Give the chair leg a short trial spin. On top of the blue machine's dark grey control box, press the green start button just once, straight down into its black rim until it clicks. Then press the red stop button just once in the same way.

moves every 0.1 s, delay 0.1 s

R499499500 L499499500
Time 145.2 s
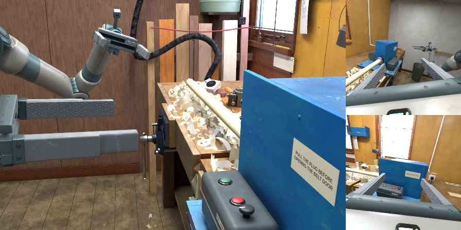C517 R483535360594507534534502406128e398609357 L465528513532509406411469466128e397582612

R502501505499500502500
R506505512498501506483
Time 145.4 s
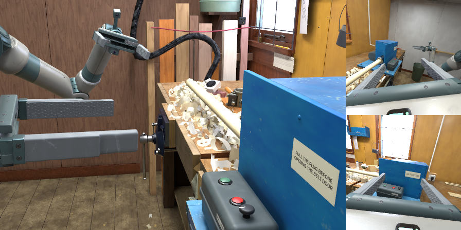C517 R483535360594507534534502406128e398609357 L465528513532509406411469466128e397582612

R512510524496501511500
R518514536494501516467
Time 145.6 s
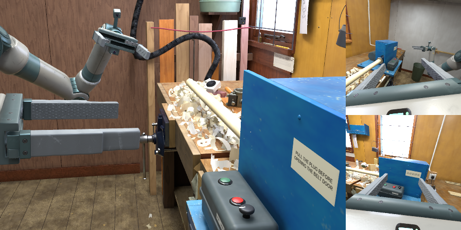C517 R485536362593511534534502406111e398608356 L465528513532509406411469466128e397582612

R522517545493502519500
R524518549493502521463e531465474
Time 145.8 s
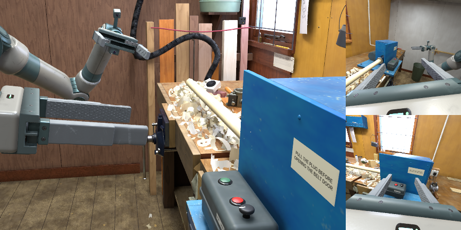C517 R488539368592521533533502406078e400606353 L465528513532509406411469466128e397582612

R524518550492502522500e540459476
R523518550492502523463e540447469
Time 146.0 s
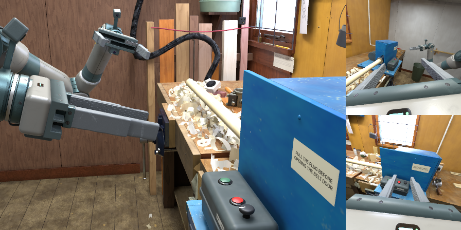C517 R492542376589533531532503405045e404601349 L466528513532509406411469466128e397582612

R522518549492502523500e542439470 L498499501
R522519548492502523484
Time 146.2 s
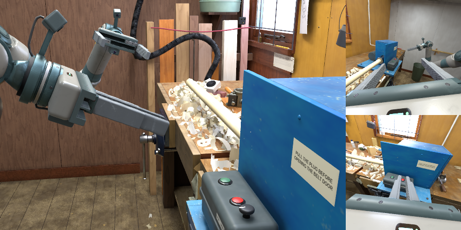C517 R497545385584546528530502405012e411593345 L466528513532509406411469466128e397582612

R522520546492502522500
R523521546492502522500e562453513
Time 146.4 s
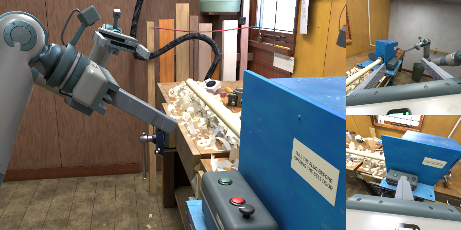C517 R501548392578558525529502404000e418583340 L465527513532509406411469466128e397582612

R523522543493502521500e554455514
R522523536493502520500e544457510
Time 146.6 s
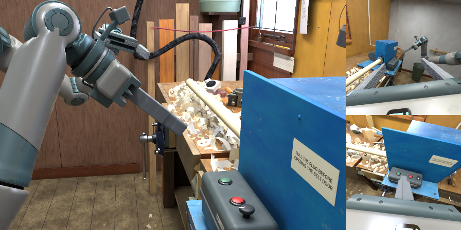C517 R504551398572565522528501404000e428575342 L465528513532510406411469466128e397582613

R518521525495501515500e529466506
R513518515497500510500e516478503
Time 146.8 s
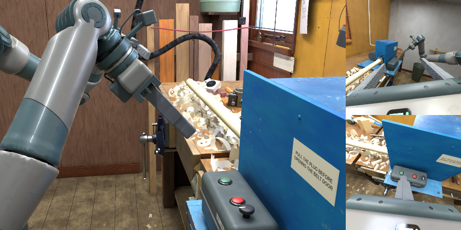C517 R508555405564574518526500403000e436568344 L466528513532509406411469466128e397582613

R507512507499500505500e506489500
hold
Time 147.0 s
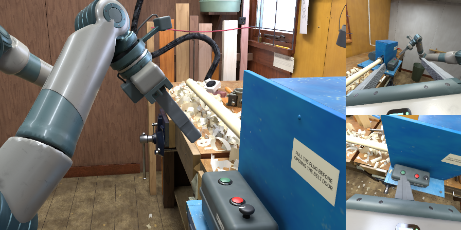C517 R511559408558580515526500403000e440563344 L465528513532509406411469466128e397582613

hold
hold
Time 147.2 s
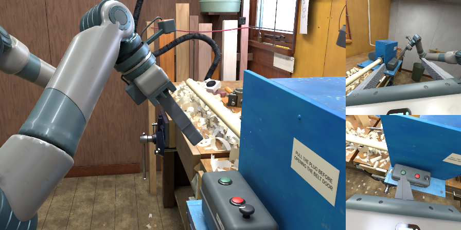C517 R512560408558580515525500403000e440562344 L465528513532509406411469466128e397582613

hold
hold
hold
R498498501
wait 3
R500499500
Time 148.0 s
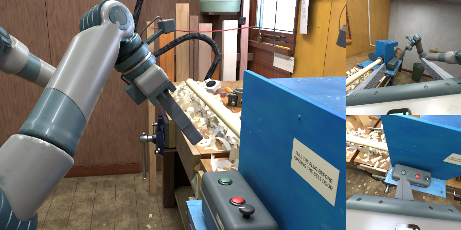C517 R511560409558580515526500403000e440562344 L465528513532509406411469466128e397582613

R505501501e501495498
R511505503e502491498
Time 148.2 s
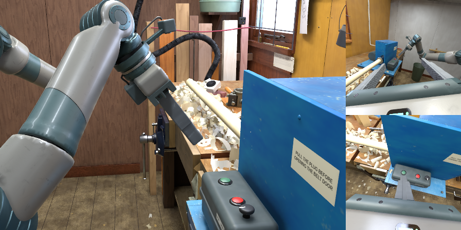C517 R512560409558580515526500403000e440562344 L465528513532509406411469466128e397582613

R521510506e505494502
R530516509
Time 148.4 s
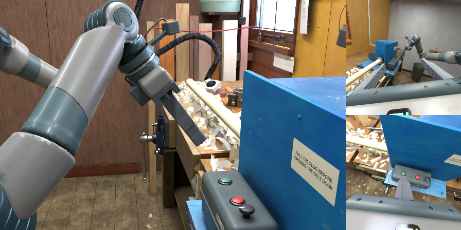C517 R514561409557580515526500403000e440561343 L465528513532509406411469466128e397582613

R535523510
R535529510
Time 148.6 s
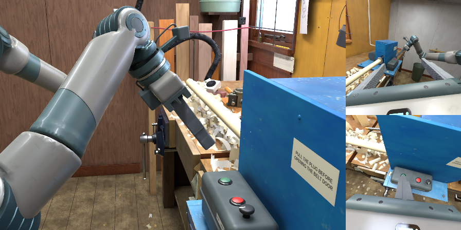C517 R519564411557581515525500403000e441560344 L465528513532509406411469466128e397582613

R526532507
R516534504
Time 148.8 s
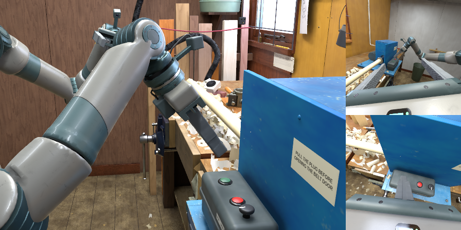C517 R524568412557581515526500403000e443562347 L465528513532509406411469466128e397582613

R507530502
R503525501
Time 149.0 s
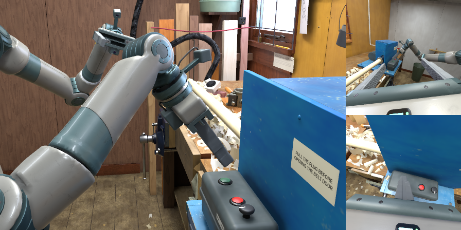C517 R528575413557581515526500403000e443565348 L465528513532509406411469466128e397582613

R500521500
R499517500
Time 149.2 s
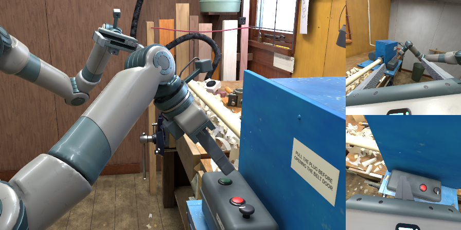C517 R528579413557580515526500403000e441567348 L465527513532509406411469466128e397582613

R499512500
hold
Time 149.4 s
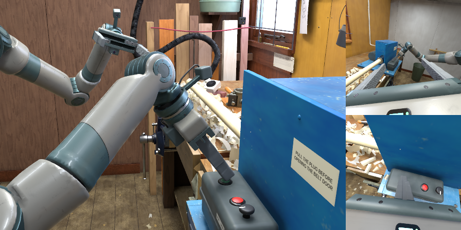C517 R528581413558580515526500403000e440569348 L465527513532509406411469466128e397582613

hold
hold
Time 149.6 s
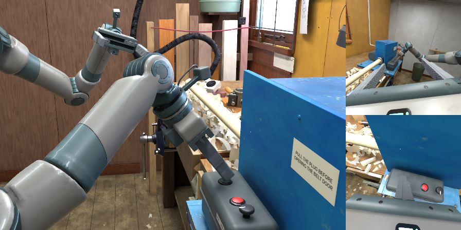C517 R528581413558580515526500403000e439569347 L465527513532509406411469466128e397582613

hold
hold
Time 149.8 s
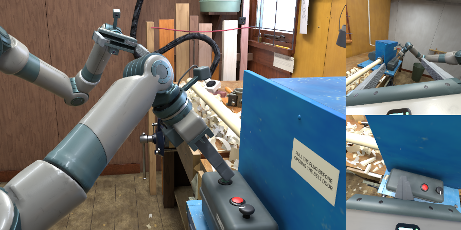C517 R528581413559580515526500403000e439569347 L465528513532509406411469466128e397582613

hold
hold
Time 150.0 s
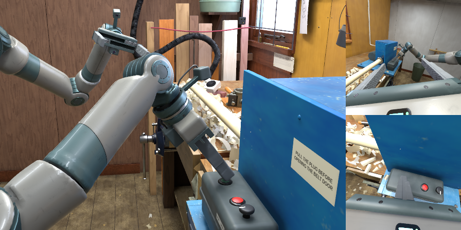C517 R528581413559580515526500403000e439569347 L465528513532509406411469466128e397582613

R499496500
R499486498
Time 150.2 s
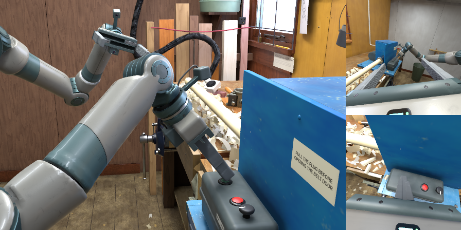C517 R528581413558580515526500403000e439569347 L465528513532509406411469466128e397582613

R500473489500502501500
R502465477500504500500
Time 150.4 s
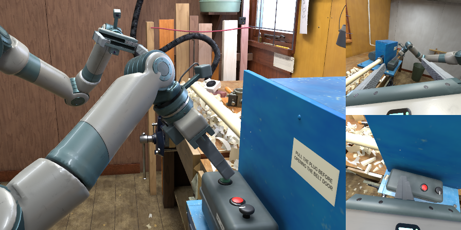C517 R528580413558580515526500403000e440568348 L466528513532509406411469466128e397582613

R503471462500507500500
R505484452500509499500
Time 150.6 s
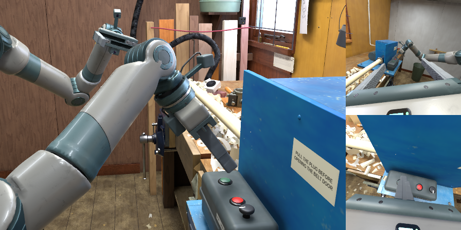C517 R529574409558580514523500403000e441565347 L466528513532509406411469466128e397582613

R505505453500508500500
R505521462500506500500
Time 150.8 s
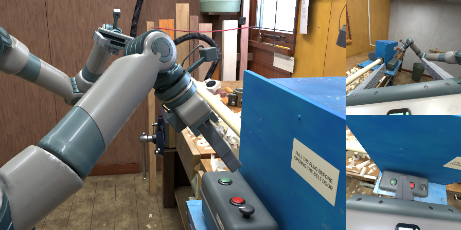C517 R530572401559580511518500402000e440563344 L465527513532509406411469466128e397582613

R503526477500504500500
R501525489
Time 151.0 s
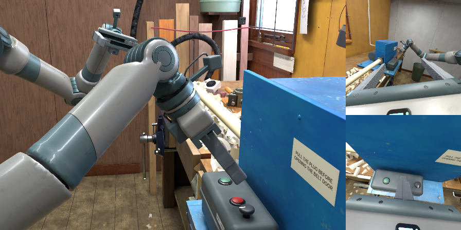C517 R531576395559580509515500401000e436563341 L465527513532509406411469466128e397582613

R499520497
R498517500
